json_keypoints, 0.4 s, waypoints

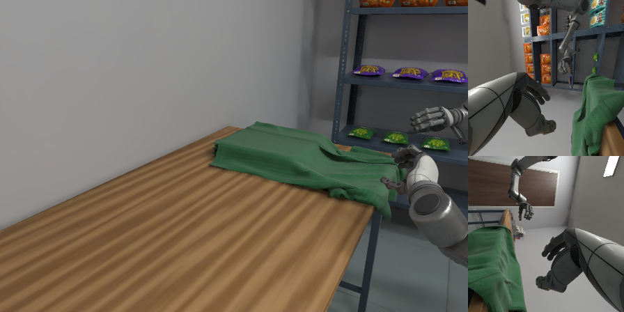R 539 -256 122, 78 52 -35, -24 76 60, 45, tips 14 21 134, 25 81 135, 7 82 135, -11 82 131. L 510 172 123, 78 -55 -30, 31 75 -58, 45, tips 14 -21 134, 25 -81 135, 7 -81 135, -12 -82 131. Base. Camera 369 1051 475, 54 -76 -36, -82 -58 0
{"right": {"points": [445.5, -318.2, 164.0, 546.9, -280.4, 102.8, 531.0, -230.9, 141.5], "thumb": [13.6, 20.5, 134.2], "index": [25.0, 81.5, 135.1], "middle": [6.9, 81.6, 135.2], "ring": [-11.2, 82.3, 131.1]}, "left": {"points": [416.9, 237.6, 159.8, 520.2, 196.0, 104.7, 500.5, 147.4, 142.1], "thumb": [13.6, -20.6, 134.2], "index": [24.8, -81.3, 135.2], "middle": [6.7, -81.3, 135.2], "ring": [-11.6, -81.8, 131.5]}, "base": [0.0, 0.0, 0.000]}

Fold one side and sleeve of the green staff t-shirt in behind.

{"right": {"points": [472.9, -309.6, 200.0, 566.1, -280.1, 122.3, 556.0, -224.5, 162.0], "thumb": [13.5, 18.4, 134.2], "index": [25.0, 83.6, 135.1], "middle": [5.9, 82.8, 135.2], "ring": [-11.2, 84.5, 131.3]}, "left": {"points": [442.7, 234.7, 196.3, 539.1, 202.6, 123.7, 525.8, 147.5, 163.2], "thumb": [13.5, -18.6, 134.2], "index": [24.8, -83.6, 135.3], "middle": [6.8, -83.4, 135.3], "ring": [-11.6, -84.1, 131.5]}, "base": [-1.0, 0.0, 0.000]}
